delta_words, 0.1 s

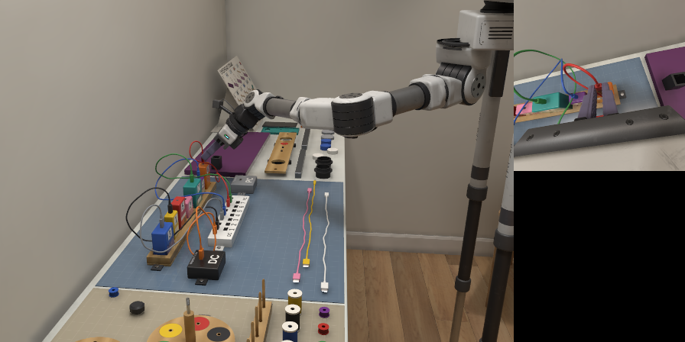R -159 496 1498, -70 70 11, 14 0 99, 11. Base. Camera 1381, -1 34 94, 100 2 0

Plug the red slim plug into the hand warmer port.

R down 7 tipaway 0 close 11 B500500500
